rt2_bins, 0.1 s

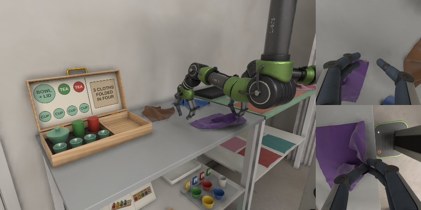R 295 -19 923, 0 -1 -100, -100 1 0, 0, tips 0 -8 146, 12 4 148, -12 4 147. L 465 171 918, 0 0 -100, 99 15 0, 37, tips 0 28 146, 12 -26 147, -12 -26 147. Base. Camera -204 841 1290, 76 -57 -32, -60 -80 -1

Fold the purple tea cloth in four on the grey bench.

0 125 128 124 128 128 128 255 128 128 128 128 128 128 128 128 128 128 128 128 128 128 128 180 128 128 128 128 128 128 128 128 128 128 128 128
